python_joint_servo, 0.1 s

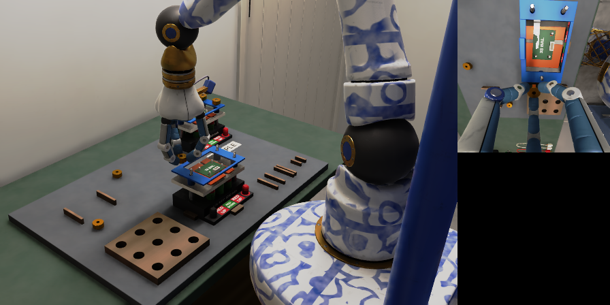R joints 39 20 52 120 -21 49 -127, 431 42 151, 1 0 -100, -89 46 -1, 17, tips 0 -16 146, 15 8 146, -15 8 146. Torso joints 516. Base. Camera -161 666 630, 53 -70 -48, -79 -61 2
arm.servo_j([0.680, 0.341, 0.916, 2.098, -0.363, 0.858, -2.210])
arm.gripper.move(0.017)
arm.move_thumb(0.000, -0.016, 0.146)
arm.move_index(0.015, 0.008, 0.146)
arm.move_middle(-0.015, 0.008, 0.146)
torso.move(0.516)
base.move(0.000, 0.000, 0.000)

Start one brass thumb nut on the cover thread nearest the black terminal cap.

arm.servo_j([0.772, 0.309, 0.981, 2.136, -0.341, 0.861, -2.419])
arm.gripper.move(0.002)
arm.move_thumb(0.000, -0.008, 0.143)
arm.move_index(0.005, 0.002, 0.141)
arm.move_middle(-0.004, 0.002, 0.140)
